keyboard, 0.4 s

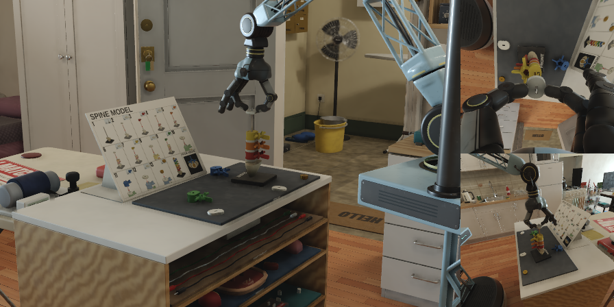R 70 387 2185, -5 100 3, -89 -6 45, 27, tips 0 -27 158, 30 94 177, 0 23 161, -30 94 176. Base. Camera 638, 0 24 97, 100 0 0

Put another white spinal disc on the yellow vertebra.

> a1 f27 k1 l2 x15
